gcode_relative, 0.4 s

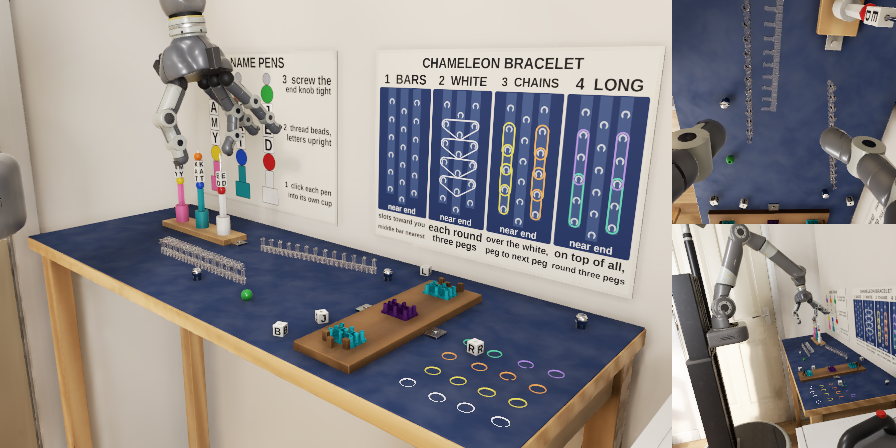R 539 59 197, 4 -12 -99, 99 -12 6, 70, tips 0 -55 176, 30 124 157, 0 38 178, -30 125 157. Base. Camera -156 -706 336, 78 57 -26, 59 -81 0

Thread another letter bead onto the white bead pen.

G91 G1 X-21.6 Y-66.7 Z-18.3 A1.3 B0.3 C-40.9 S41.1
M100 (thumb) 0.0 12.6 0.1
M100 (middle) 0.0 -7.2 0.1
